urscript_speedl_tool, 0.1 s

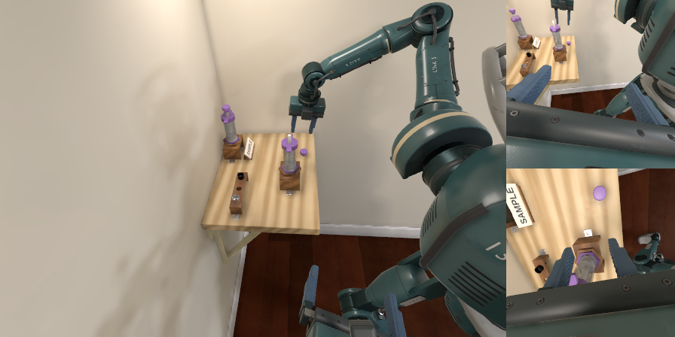R 114 567 789, -12 98 12, 99 13 -9, 51. L 109 445 182, 26 30 92, 92 20 -33, 110. Base. Camera 751, -7 68 73, 99 10 0

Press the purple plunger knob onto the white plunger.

speedl(in_tool([0.061, 0.090, 0.200, 0.20, 0.26, -1.38]), a=5) # right
rq_move(147) # right
speedl(in_tool([0.000, 0.000, 0.000, 0.00, 0.00, 0.00]), a=5) # left
rq_move(0) # left
set_base([0.000, 0.000, 0.00])
